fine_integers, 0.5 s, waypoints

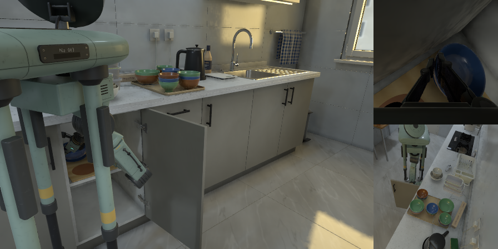R 475 485 524, 2 75 -66, 86 32 40, 6. Base. Camera -392 -631 1150, 86 39 -34, 42 -91 2
47489,48549,52362,-12690,-22124,-10209,621,0,0,0

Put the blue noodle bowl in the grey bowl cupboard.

47488,48549,52362,-12657,-22155,-10310,2541,6,-2,0
